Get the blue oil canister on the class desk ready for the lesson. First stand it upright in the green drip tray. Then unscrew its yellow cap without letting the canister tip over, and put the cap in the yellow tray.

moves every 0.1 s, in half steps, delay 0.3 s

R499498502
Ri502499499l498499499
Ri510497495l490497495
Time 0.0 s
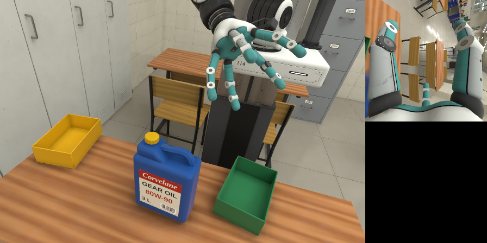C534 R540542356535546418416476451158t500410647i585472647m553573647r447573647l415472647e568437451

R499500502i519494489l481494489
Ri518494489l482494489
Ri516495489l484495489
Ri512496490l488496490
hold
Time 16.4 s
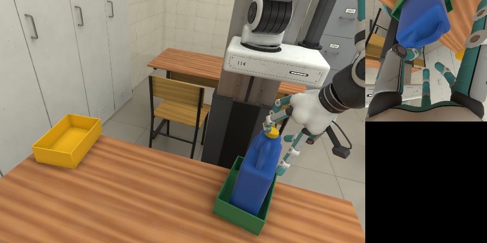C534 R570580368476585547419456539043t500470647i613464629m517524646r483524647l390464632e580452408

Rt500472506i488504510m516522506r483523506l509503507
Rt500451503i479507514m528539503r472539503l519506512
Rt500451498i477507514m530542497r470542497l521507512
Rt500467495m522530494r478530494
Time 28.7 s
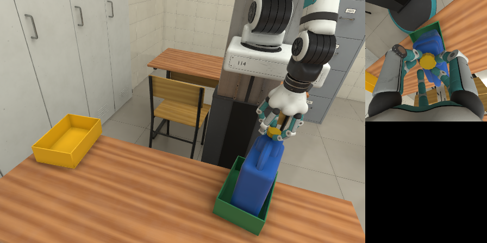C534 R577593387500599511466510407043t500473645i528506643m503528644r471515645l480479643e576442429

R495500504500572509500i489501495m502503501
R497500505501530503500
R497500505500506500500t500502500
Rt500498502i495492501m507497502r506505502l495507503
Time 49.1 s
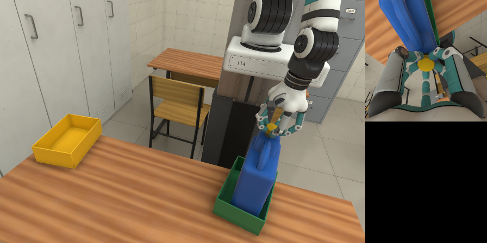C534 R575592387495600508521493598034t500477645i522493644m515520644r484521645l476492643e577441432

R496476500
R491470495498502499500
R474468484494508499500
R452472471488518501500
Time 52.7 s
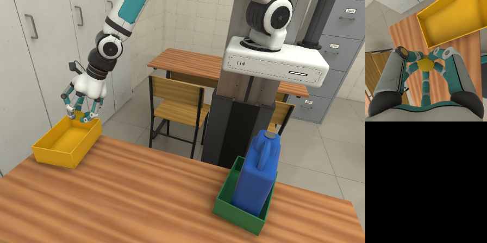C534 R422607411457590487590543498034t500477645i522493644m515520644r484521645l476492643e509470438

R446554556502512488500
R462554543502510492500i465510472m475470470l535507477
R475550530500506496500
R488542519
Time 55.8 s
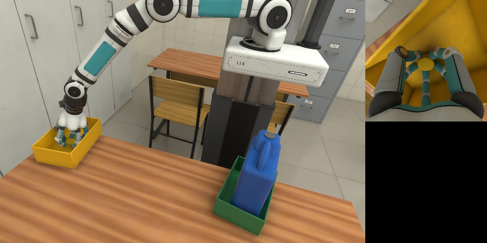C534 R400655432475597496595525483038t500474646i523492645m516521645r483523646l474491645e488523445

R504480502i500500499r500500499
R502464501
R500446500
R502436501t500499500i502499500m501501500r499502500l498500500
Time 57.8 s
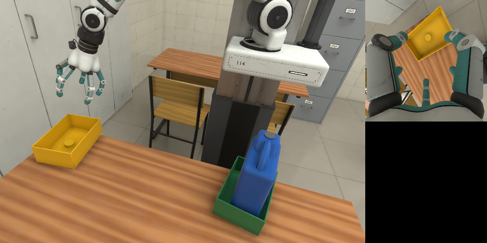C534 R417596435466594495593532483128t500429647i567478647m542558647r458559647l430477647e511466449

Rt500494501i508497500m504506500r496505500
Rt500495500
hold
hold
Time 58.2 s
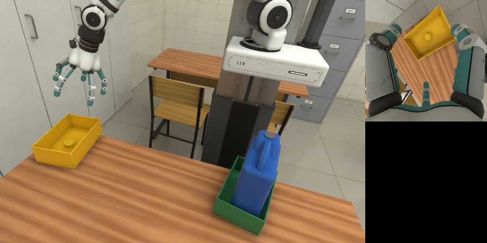C534 R418595435467594495593532483157t500415646i581474646m551570646r449571647l416473646e511465449

hold
hold
hold
hold
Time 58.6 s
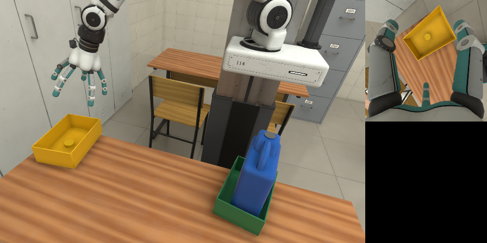C534 R418595435467594495593532483158t500410646i585472646m553573647r447573647l414472647e511465449

hold
hold
hold
hold
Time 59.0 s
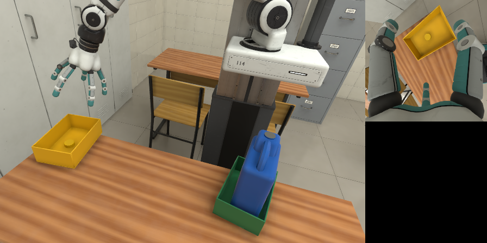C534 R418595435467594495593532483158t500410646i585472646m553573647r447573647l414472647e511465449

hold
hold
hold
hold
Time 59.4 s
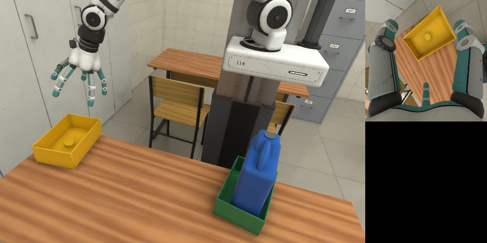C534 R418595435467594495593532483158t500410646i585472646m553573647r447573647l414472647e511465449

done
